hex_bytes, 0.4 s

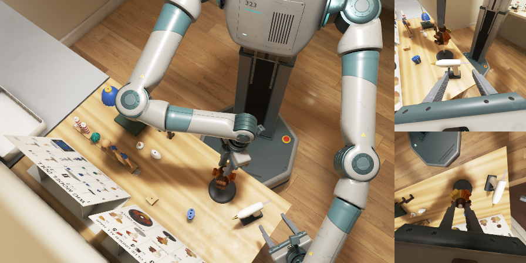R 56 1218 505, -19 98 -8, 38 0 -92, 29. L 216 1274 322, -24 64 73, 89 -17 43, 73. Base. Camera 1423, -3 88 47, 100 3 0

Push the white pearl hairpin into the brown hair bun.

7FE7FB798800800800C3B8008008008008008006D0800800800
